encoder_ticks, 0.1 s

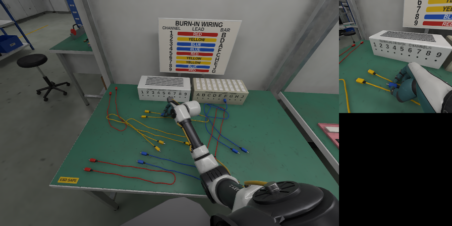R joints 21 13 91 24 -60 38, 601 -256 839, 26 53 -80, 90 -44 0, 0, tips 16 36 123, 16 59 124, 6 44 64, -10 42 57, -22 41 52. Torso joints 334. Base. Head -25 44. Camera 88 -38 1435, 62 -30 -73, -42 -91 2
2283,2197,3087,2317,1362,2477,0,16,36,123,16,59,124,6,44,64,-10,42,57,-22,41,52,334,0,0,2048,1763,2549

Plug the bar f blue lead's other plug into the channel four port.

2286,2205,3131,2306,1332,2494,0,18,56,115,19,40,116,6,45,63,-10,42,56,-22,42,51,334,0,0,2048,1765,2549
